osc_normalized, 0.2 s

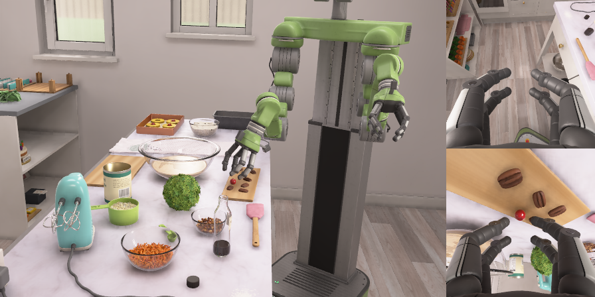R 634 -64 967, 44 -22 -87, 44 90 0, 33, tips 18 -25 146, 18 25 147, -18 25 147, -18 -25 147. L 475 386 1155, 64 30 -71, 43 -90 0, 31, tips 18 24 147, 18 -23 147, -18 -24 147, -18 23 147. Base. Camera 1854 785 1519, -77 -56 -30, -60 80 3

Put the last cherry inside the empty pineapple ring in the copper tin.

[0.044, -0.024, -0.082, 0.000, 0.000, 0.000, 0.47, 0.000, 0.000, 0.000, 0.000, 0.000, 0.000, 0.000, 0.000, 0.000, 0.000, 0.000, 0.000, 0.000, 0.000, 0.000, 0.000, 0.000, 0.000, 0.51, 0.000, 0.000, 0.000, 0.000, 0.000, 0.000, 0.000, 0.000, 0.000, 0.000, 0.000, 0.000, 0.000, 0.000, 0.000]
